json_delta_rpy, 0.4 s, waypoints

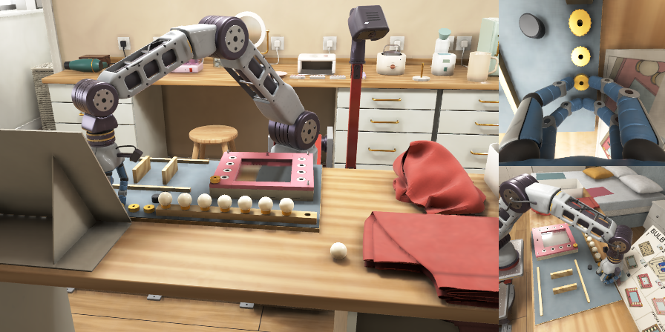R 849 -391 829, 0 1 -100, 100 0 0, 19, tips 18 -18 146, 18 17 146, -18 7 142, -18 -5 142. Base. Camera 1786 86 1314, -92 -15 -37, -15 99 -2

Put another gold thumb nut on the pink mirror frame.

{"arm": {"position": {"x": -27.2, "y": 21.6, "z": 40.6}, "rotation": {"roll": -0.1, "pitch": -0.1, "yaw": 13.3}, "grip": 0.04, "thumb": {"thumb_x": 0.0, "thumb_y": 7.0, "thumb_z": -2.0}, "index": {"index_x": 0.0, "index_y": -10.0, "index_z": -3.0}, "middle": {"middle_x": 0.0, "middle_y": 2.0, "middle_z": 1.0}, "ring": {"ring_x": 0.0, "ring_y": -2.1, "ring_z": 1.1}}, "base": {"forward": 0.0, "left": -0.1, "turn_left": 0.0}}
